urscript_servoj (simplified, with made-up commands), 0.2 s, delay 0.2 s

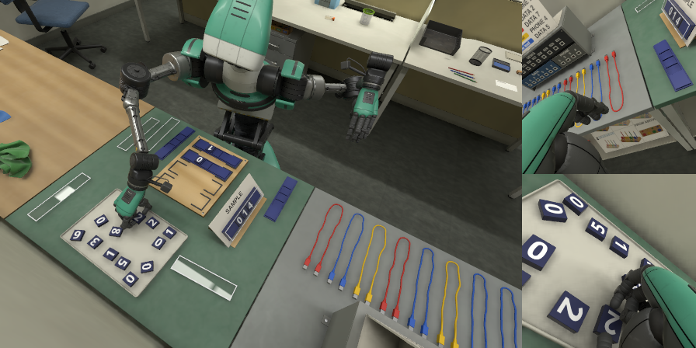R joints 126 24 -115 66 76 -61 68, 764 -160 6, 0 0 -100, 95 -31 0, 19, tips 17 22 106, 17 68 108, 6 44 74, -10 40 66, -22 39 59. L joints 131 123 -57 124 109 -100 6, 301 459 215, 0 0 -100, -100 0 0, 96, tips 15 12 123, 21 -106 124, 4 -106 125, -13 -107 122, -28 -104 102. Torso joints 84. Base. Camera 1047 261 821, -59 -8 -81, -25 96 9
right: servoj([2.2006, 0.4126, -2.0123, 1.1468, 1.3268, -1.0567, 1.1833])
right: rq_move(206)
right: set_thumb([0.017, 0.022, 0.106])
right: set_index([0.017, 0.068, 0.108])
right: set_middle([0.006, 0.044, 0.074])
right: set_ring([-0.010, 0.040, 0.066])
right: set_little([-0.022, 0.039, 0.059])
left: servoj([2.2901, 2.1423, -0.9920, 2.1724, 1.8945, -1.7414, 0.1055])
left: rq_move(0)
left: set_thumb([0.015, 0.012, 0.123])
left: set_index([0.021, -0.106, 0.124])
left: set_middle([0.004, -0.106, 0.125])
left: set_ring([-0.013, -0.107, 0.122])
left: set_little([-0.028, -0.104, 0.102])
set_torso([0.084])
set_base([0.000, 0.000, 0.0000])

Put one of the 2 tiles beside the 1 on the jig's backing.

right: servoj([2.2289, 0.4297, -1.9886, 1.1658, 1.3435, -1.0785, 1.1401])
right: rq_move(249)
right: set_thumb([0.018, 0.027, 0.105])
right: set_index([0.018, 0.063, 0.106])
right: set_middle([0.006, 0.044, 0.070])
right: set_ring([-0.010, 0.040, 0.061])
right: set_little([-0.020, 0.039, 0.056])
left: servoj([2.2906, 2.1431, -0.9913, 2.1724, 1.8951, -1.7420, 0.1050])
set_base([0.000, 0.000, 0.0001])
